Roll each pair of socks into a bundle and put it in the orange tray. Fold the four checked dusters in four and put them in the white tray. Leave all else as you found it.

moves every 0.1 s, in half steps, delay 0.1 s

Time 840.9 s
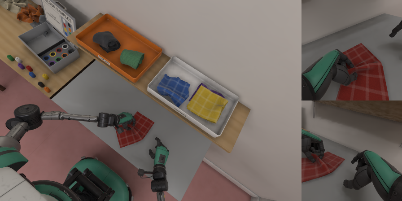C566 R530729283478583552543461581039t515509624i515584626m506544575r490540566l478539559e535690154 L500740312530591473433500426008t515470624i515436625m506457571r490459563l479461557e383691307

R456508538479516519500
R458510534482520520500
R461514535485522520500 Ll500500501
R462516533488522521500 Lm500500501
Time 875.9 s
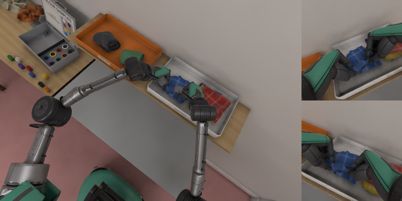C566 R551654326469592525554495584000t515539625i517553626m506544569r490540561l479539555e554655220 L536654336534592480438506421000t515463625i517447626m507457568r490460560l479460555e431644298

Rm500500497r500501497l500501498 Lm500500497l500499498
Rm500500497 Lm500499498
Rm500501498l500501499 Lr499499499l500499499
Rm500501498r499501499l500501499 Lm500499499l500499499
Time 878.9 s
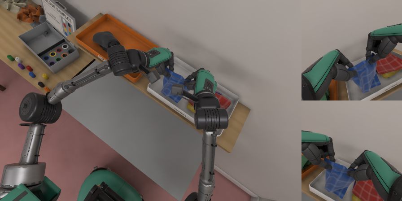C566 R548619322483587547549466581000t515539626i517553626m507545563r490543556l478542551e556643218 L532619331550586500441534427000t515462625i517447626m507455563r490457556l478458551e426634297

R475474435e538496467 L476476437503500498500e468490500
R474492428e536502468 L474488428e467496498
R475502425e531512471 L475500425498500501500e469498497
R476516427492498503500 L476514427495500503500
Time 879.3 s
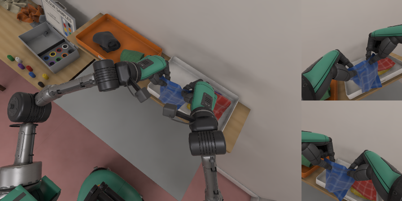C566 R543614308485585550548462579000t515539626i517553626m507545563r490543556l478542551e563644212 L527614317552585503442538428000t515462625i517447626m507455563r490457556l478458551e419632297

R478526430489498505500 L478524430493502507500
R482536432488500508500 L481534433490502510500
R486544437488500508500 L484542438488500508500
R491554448489500505500 L490552446490500507500
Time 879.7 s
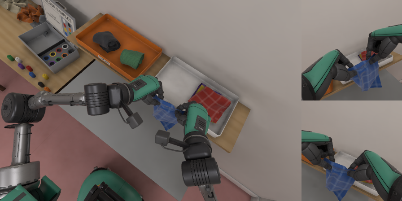C566 R538619294482587546549467581000t515539626i517553626m507545563r490543556l478542551e569649206 L523619304549587499440532427000t515462625i517447626m507455563r490457556l478458551e414633297

R495562457489498505500 L495560457493500507500
R500570468491498504500 L500570468495500506500e487518502
R504576478492500503500 L503574476493502505500e488520501
R503568483494500502500 L503564483495502503500e488518501
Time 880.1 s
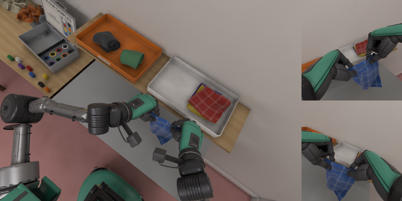C566 R537634284479589540550475583000t515539626i517553626m507545563r490543556l478542551e572659200 L521634293545589493439525425000t515462625i517447626m507455563r490457556l478458551e411637297

R501550487497500502500 L503548486497500502500e494518502
R500528493497500502500 L500528493e498510501
R501506497 L501508497e500502500
hold
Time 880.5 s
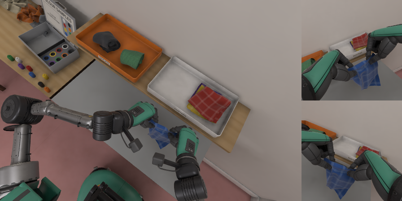C566 R537643281477590538550477583000t515539626i517553626m507545563r490543556l478542551e574666195 L522643291544590492439523424000t515462625i517447626m507455563r490457556l478458551e409640297

hold
hold
hold
hold
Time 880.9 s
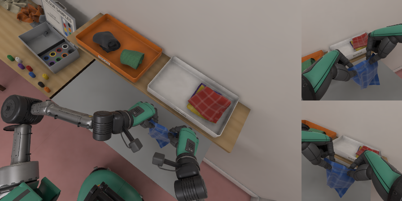C566 R537643281477590538550478583000t515539626i517553626m507545563r490543556l478542551e574666195 L522643291543590491439522424000t515462625i517447626m507455563r490457556l478458551e409640297

hold
hold
hold
hold
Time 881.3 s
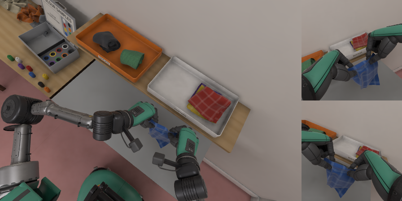C566 R537643281477590538550478583000t515539626i517553626m507545563r490543556l478542551e574666195 L522643291543590491439522424000t515462625i517447626m507455563r490457556l478458551e409640297

hold
hold
hold
B494500500
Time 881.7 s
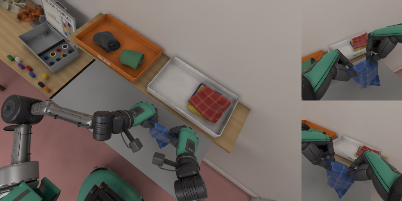C566 R537643281477590538550478583000t515539626i517553626m507545563r490543556l478542551e574666195 L522643291543590491439522424000t515462625i517447626m507455563r490457556l478458551e409640297

B481500500
B465500500
B453500500
B448500500
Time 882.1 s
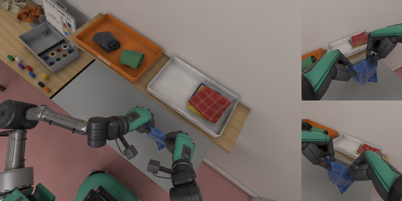C566 R532644274477590537550479584000t515539626i517553626m507545563r490543556l478542551e569666189 L517644284543590491439522424000t515462625i517447626m507455563r490457556l478458551e405640291

B451500500
B461500499
B477500499
hold
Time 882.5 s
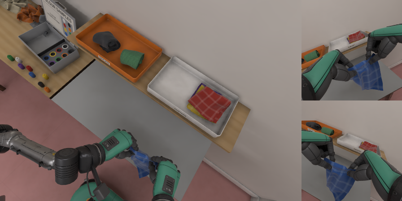C566 R519642255478590538550477583000t515539626i517553626m507545563r490543556l478542551e557666172 L503642265544590492439523424000t515462625i517447626m507455563r490457556l478458551e393640274

R508506512
hold
hold
hold
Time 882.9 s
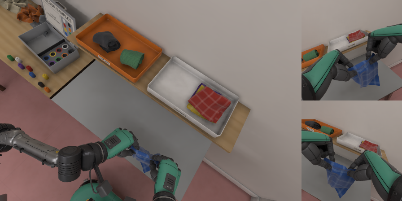C566 R520644258477590537551478583000t515539626i517553626m507545563r490543556l478542551e556666170 L505644267543590491439522424000t515462625i517447626m507455563r490457556l478458551e392640273

hold
hold
hold
hold
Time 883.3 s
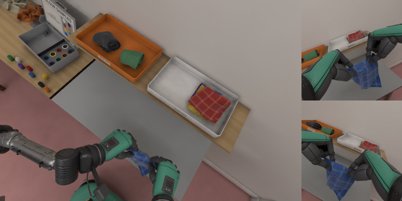C566 R519643256477590538550478583000t515539626i517553626m507545563r490543556l478542551e556666170 L504643266544590491439523424000t515462625i517447626m507455563r490457556l478458551e392640273

hold
hold
R497520495 L497520495
R497546492498500501500 L497544492498500501500
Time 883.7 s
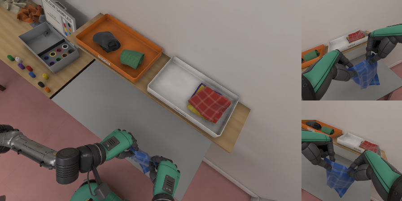C566 R520643256477590538550478583000t515539626i517553626m507545563r490543556l478542551e556666170 L504643266544590491439523424000t515462625i517447626m507455563r490457556l478458551e392640273

R498566490 L496566488
R495578486498500501500 L495578486498500501500
R494584485498500501500 L493584486498500501500
R494584485498498501500 L491584484497500502500e485528496
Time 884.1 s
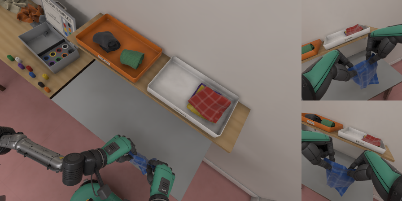C566 R519657254477590537551479584000t515539626i517553626m507545563r490543556l478542551e557674164 L503656264543590490438521424000t515462625i517447626m507455563r490457556l478458551e389646273

R493584483497498502500 L493582483497500502500e485524496
R492584481 L492582481e487526495
R491582480498500501500 L491582480498500501500
R490582478496500501500 L488582476497500502500
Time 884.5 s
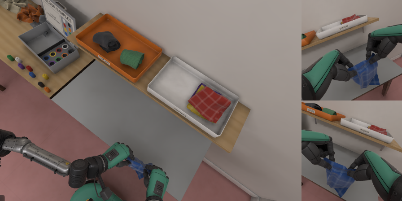C566 R517675251475590535550481584000t515539626i517553626m507545563r490543556l478542551e556683153 L502675261541590489438519424000t515462625i517447626m507455563r490457556l478458551e385652272

R488582476 L488580476
R488582476497500502500 L488580476497500502500
R490582478e494518449 L490582478
R491584480498500501500 L489582481e495530493
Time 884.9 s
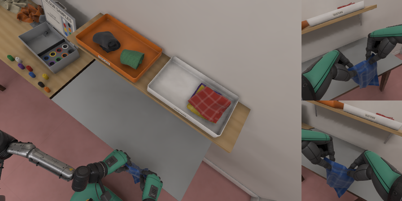C566 R514695245474591533551484585000t515539626i517553626m507545563r490543556l478542551e554690141 L499695255540591487438516424000t515462625i517447626m507455563r490457556l478458551e383660271

R490584482498500501500 L489582484498500501500e497526492
R491582487498500501500 L491580487
R493568490498500501500 L492570488498500501500
R494554492 L493554490
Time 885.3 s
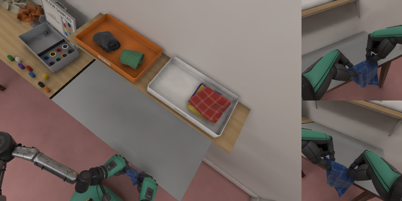C566 R512713242473591532551485585000t515539625i517553626m507545563r490543556l478542551e552693132 L497713252539591486437515423000t515462625i517447626m507455563r490457556l478458551e382666269

R497530495 L497528495
hold
L500500500
hold
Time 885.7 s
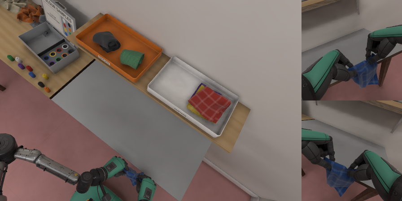C566 R512719241473591532551486585000t515539625i517553626m507545563r490543556l478542551e550695129 L496719251539591485437514423000t515462625i517447626m507455563r490457556l478458551e382670268

hold
hold
hold
hold
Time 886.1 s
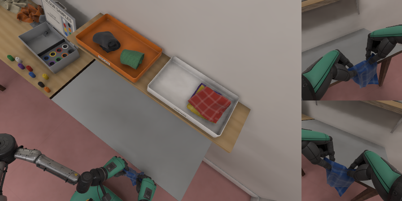C566 R512719241473591532551486585000t515539625i517553626m507545563r490543556l478542551e550695129 L496719251539591485437514423000t515462625i517447626m507455563r490457556l478458551e382670268

hold
hold
hold
hold
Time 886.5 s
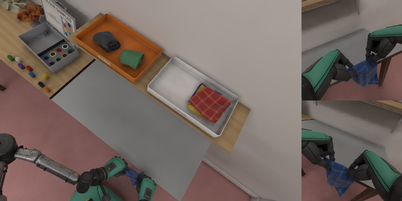C566 R512719241473591532551486585000t515539625i517553626m507545563r490543556l478542551e550695129 L496719251539591485437514423000t515462625i517447626m507455563r490457556l478458551e382670268

R507500507 L506500508
R514500517 L513500518
R518500526 L518500526
R522500531 L522500531502498499500
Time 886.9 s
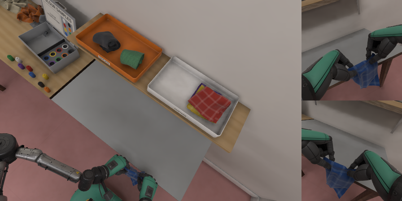C566 R514719243473591532551486585000t515539625i517553626m507545563r490543556l478542551e550695130 L498719253539591485437514423000t515462625i517447626m507455563r490457556l478458551e382670268

R523500533502500496500 L523500533
R523500533 L523500533503500498500
R523502533505502497500 L523502533505500497500e515498504
R524506532508502497500 L523506533507500495500e515500504
